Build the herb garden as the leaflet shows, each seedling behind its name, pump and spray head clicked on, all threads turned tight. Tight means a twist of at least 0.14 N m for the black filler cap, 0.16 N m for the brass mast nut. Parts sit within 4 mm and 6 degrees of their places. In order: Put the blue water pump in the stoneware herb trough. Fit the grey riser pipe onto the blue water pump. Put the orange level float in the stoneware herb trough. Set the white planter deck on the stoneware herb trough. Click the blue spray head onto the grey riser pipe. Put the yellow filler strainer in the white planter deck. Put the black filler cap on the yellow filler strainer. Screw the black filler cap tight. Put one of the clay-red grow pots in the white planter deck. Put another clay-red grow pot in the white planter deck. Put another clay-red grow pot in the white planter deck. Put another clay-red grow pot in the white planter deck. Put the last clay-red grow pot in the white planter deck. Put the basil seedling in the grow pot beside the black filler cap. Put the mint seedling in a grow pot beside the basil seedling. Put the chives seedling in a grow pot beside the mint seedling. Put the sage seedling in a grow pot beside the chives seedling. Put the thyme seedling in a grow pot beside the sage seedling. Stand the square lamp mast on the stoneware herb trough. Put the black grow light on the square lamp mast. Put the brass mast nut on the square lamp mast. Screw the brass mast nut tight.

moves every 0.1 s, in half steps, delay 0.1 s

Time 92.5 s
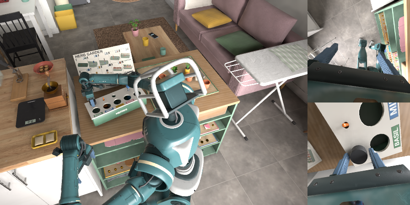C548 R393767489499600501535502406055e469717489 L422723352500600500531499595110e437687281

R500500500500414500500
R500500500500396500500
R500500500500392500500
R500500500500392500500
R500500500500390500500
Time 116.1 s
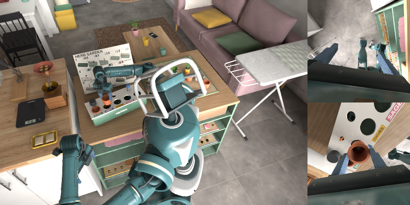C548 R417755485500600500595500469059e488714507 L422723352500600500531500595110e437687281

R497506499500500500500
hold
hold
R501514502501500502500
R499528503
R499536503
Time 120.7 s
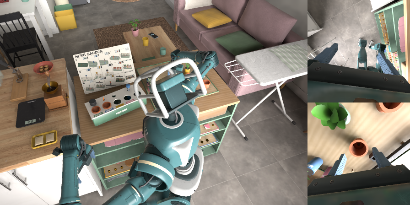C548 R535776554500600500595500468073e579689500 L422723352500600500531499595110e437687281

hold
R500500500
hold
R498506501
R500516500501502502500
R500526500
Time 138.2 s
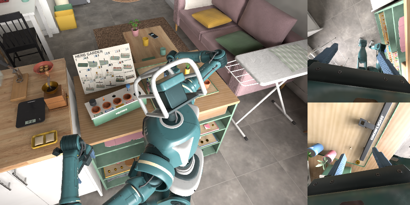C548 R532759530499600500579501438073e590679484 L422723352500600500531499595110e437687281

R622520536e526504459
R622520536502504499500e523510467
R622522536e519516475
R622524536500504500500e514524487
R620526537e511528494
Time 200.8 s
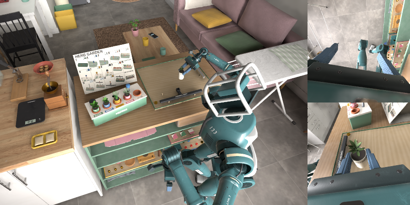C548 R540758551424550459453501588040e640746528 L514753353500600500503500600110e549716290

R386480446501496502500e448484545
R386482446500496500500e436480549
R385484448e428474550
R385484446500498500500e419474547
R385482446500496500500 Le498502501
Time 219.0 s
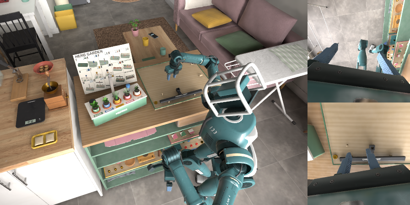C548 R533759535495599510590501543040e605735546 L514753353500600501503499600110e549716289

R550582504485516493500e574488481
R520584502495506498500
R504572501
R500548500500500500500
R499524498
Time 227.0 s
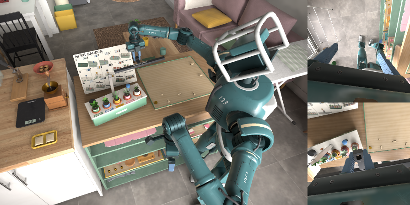C548 R469712533500600500592500540024e543670532 L513698353500600500503500600110e549661289

B536514516
B546518520
B550519522
B548518522
B540516518
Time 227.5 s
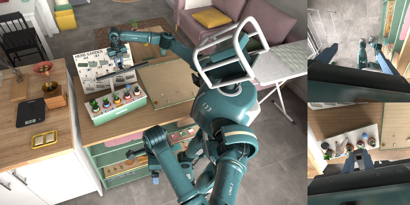C548 R436712514500600500588500547024e510670518 L494698338500600501495499600110e534661277

B528511513
B512505506
hold
hold
hold
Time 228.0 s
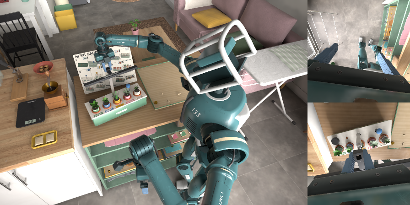C548 R427712508500600500587500549024e500670513 L489698333500600500493500600110e530661273

hold
hold
hold
hold
hold
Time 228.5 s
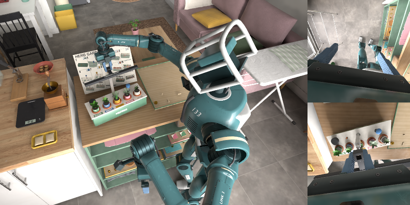C548 R426712508500600500587500549024e500670513 L488698333500600500493500600110e530661273

R496512501502500499500
R495524504503500501500
R495528504
R499524503
R500524500
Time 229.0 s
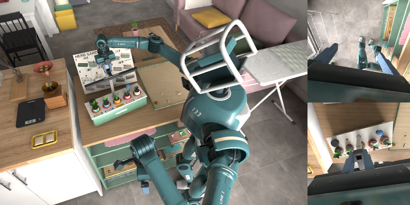C548 R425717508499600501587500549024e500672514 L488698333500600501493500600110e530661273

R500524500
R500524500
R500524500
R500522500
R500520500
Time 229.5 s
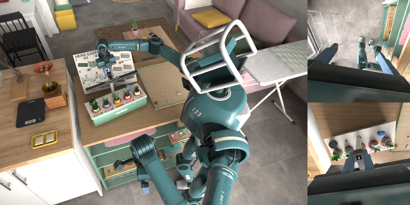C548 R425724508499600501587500549024e501675514 L488698333500600501493499600110e530661273

hold
R500504500
R500502500
hold
R500502500500500500511
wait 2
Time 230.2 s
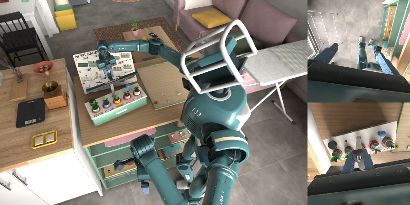C548 R425725508499600502587500549029e501675514 L488698333500600501493499600110e530661273

hold
R500496500
R500482500
R500462500
R503442497500498500500
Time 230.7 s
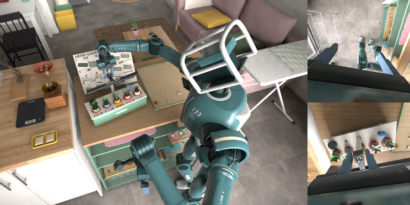C548 R425723508499600501587500549035e501674514 L488698333500600501493500600110e530661273

R511434490500496500504
R535450473499486498500
R560474458499476498500
R586498449500460500500
R605514447500446500500
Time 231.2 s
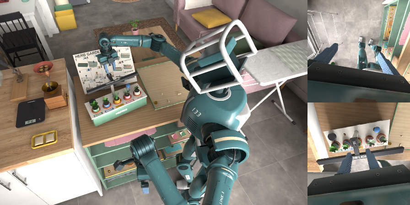C548 R432711503499600501582500557039e505671518 L488698333500600501493499600110e530661273

R614528457499436498500
R612534470499432498500
R609538486499430496500
R608542499499430496500
R608552512497432499500
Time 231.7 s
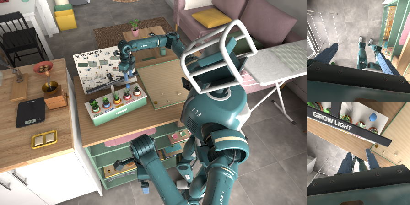C548 R464719494499600502532499595039e532676531 L488698333500600501493499600110e530661273

R605562523497436499500
R596576533499446498500
R584590537499456498500e598502503
R569600536499466498500e577500497 Le498502501
R556608534499474498500e552496497
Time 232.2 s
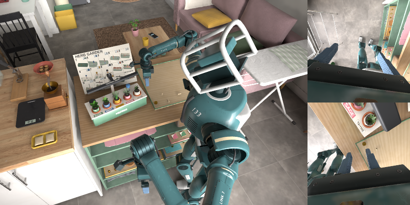C548 R489739502500600501482499598039e559676534 L488698333500600501493499600110e530662273

R541614528498482501500e523494499
R533622523500490500500e498498501
R520612516500494500500
R511600509
R506574504
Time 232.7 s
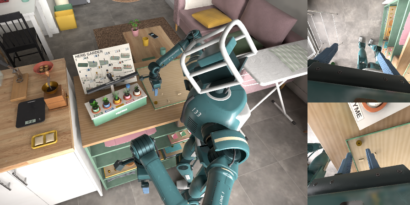C548 R498770508500600500469500595039e556676534 L488698333500600501493499600110e530662273

R503548501
R500524500
hold
hold
hold
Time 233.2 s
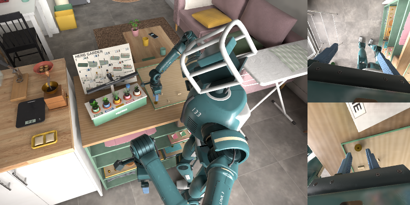C548 R499779508500600500469500595039e552677534 L488698333500600501493499600110e530662273

hold
hold
R500498500
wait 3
R500512500
R501528497500498500500
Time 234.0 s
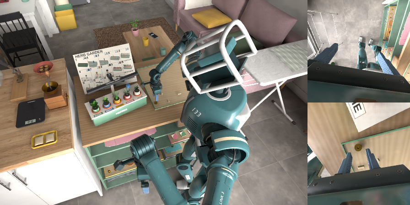C548 R499780508500600500469500595039e552678534 L488698333500600501493499600110e530662273

R501542497
R501548497503500501500
R500544500
R500534500
R500518500
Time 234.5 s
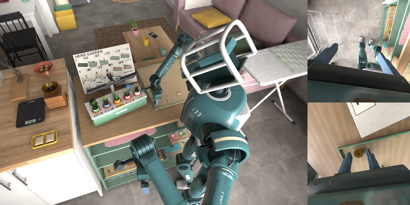C548 R499791508500600501468499595039e544681534 L488698333500600501493499600110e530662273

hold
hold
R501498502500500500461
hold
R500500500
hold
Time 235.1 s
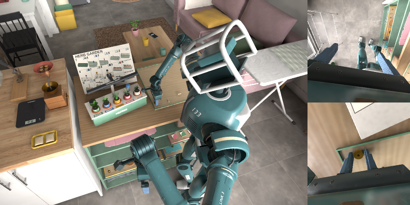C548 R499791508500600501468499595025e544681534 L488698333500600501493499600110e530662273

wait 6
R500502500
hold
hold
R500482500
R500460500
R497428497498498501500
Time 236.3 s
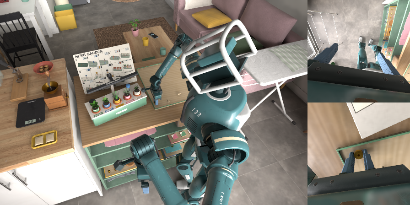C548 R499788508499600501468499595024e547680534 L488698333500600500493500600110e530662273

R494402494500496500500
R488384489499494498500e558486502
R480376484499490498500e546494497
R471374476499484498500e523500499
R461380471499480498500
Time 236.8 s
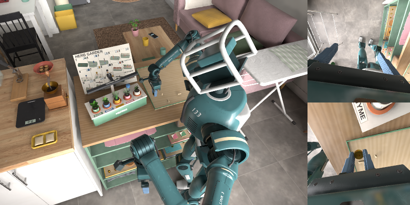C548 R496760505499600501463499593024e559676534 L488698333500600501493499600110e530662273

R447386467499472498500
R435390463500460500500
R423400465500450500500
R412408466499440498500
R409424474499434498500
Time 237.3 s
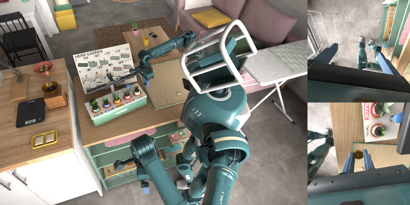C548 R482733497499600501437499578024e548677534 L488698333500600500493500600110e530662273

R409438482498432501500
R410448495498430501500e418486475
R410452503498430501500e425478473
R412456513501430502500e431480471
R410458522501430502500
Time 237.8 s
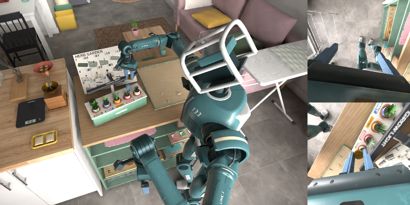C548 R457716493500600500403501526024e523673528 L488698333500600500493500600110e530662273

R408464534498434501500
R407470544498438501500
R412486551499446503500
R423504552501456502500
R448522539501474502500
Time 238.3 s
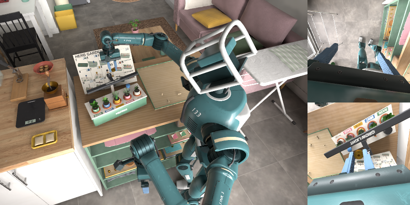C548 R433707502501600499405500468024e505669517 L488698333500600500493500600110e530662273

R474530522503488501500
R491522510
hold
R501502502
hold
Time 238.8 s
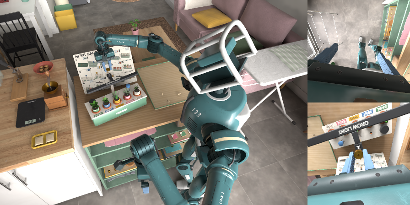C548 R426712508500600500410500456024e500670513 L488698333500600501493499600110e530662273

hold
hold
R499508498501500504500
R501516496504500507500
R501522496
R501524497
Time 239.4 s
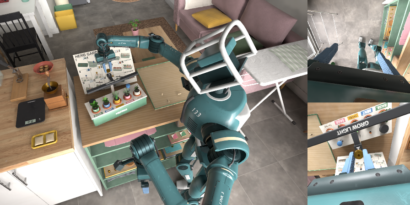C548 R426715507497600502410498456024e501672514 L488698333500600501493499600110e530662273

R499524498501500502500
R500520500
R500510500
hold
hold
hold
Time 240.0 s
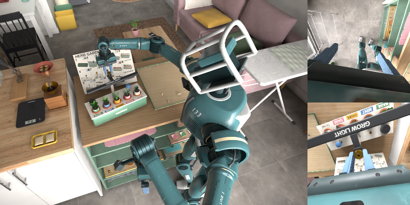C548 R426719507497600503410498456024e502673515 L488698333500600501493499600110e530662273

R500502500498544501500
R500504500498588501500
R498504501496604501500
R498504501497604503500
R500502500497606503500
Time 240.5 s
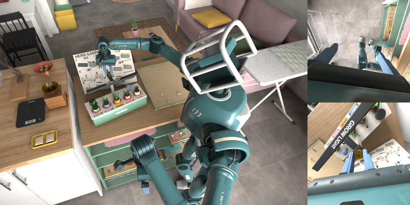C548 R426719507497600503403496524024e502674515 L488698333500600501493499600110e530662273

R500502500497606503500
R498502501498606501500e499496498
R498502501498606501500
R500502500498606501500
R500502500497606503500
